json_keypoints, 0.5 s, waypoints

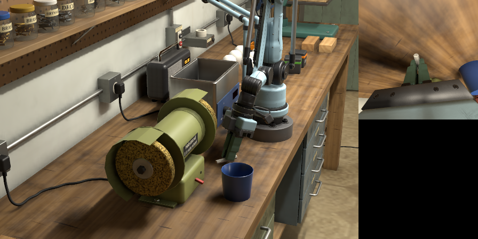R 216 143 26, 34 4 -94, -11 99 0, 9. Camera 895 1467 747, -34 -86 -38, -93 38 -2
{"arm": {"points": [175.5, 138.6, 138.7, 218.0, 128.9, 26.0, 214.7, 157.7, 26.0]}}

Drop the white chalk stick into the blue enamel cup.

{"arm": {"points": [147.7, 146.7, 197.6, 195.7, 158.3, 87.7, 195.7, 178.2, 91.7]}}
